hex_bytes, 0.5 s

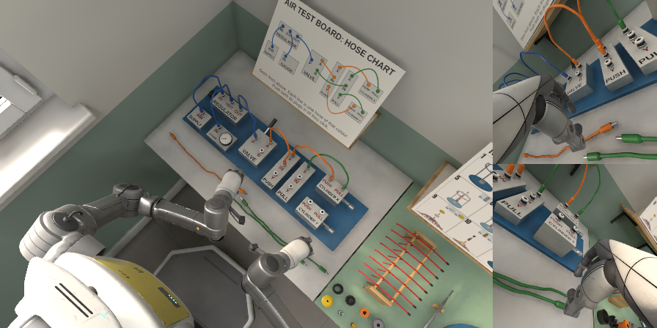R 94 1242 81, 19 98 -7, 79 -11 60, 14, tips 16 29 122, 18 72 124, 7 47 80, -11 43 71. L -132 1244 329, -9 96 25, -40 19 -90, 11, tips 17 -31 122, 18 -71 124, 7 -47 80, -11 -43 71. Base. Camera 2036, -7 95 31, 100 7 0

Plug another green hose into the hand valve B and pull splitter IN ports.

70D75A92386650764CDE380080080080080080080080080080080080075F9878C577A5BDB37E52800800800800800800800800800800800800800800800
